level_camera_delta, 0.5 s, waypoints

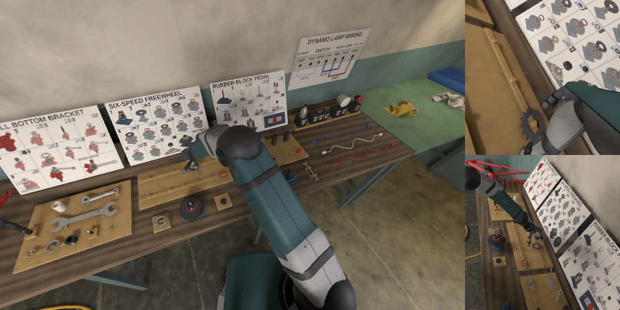R -208 743 562, 7 99 7, -68 -1 73, 53, tips 15 0 124, 15 93 125, 6 43 74. Base. Camera 796, 0 77 64, 100 0 0

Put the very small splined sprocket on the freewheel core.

R499506509501501501501t500500500i500500500 B500500500
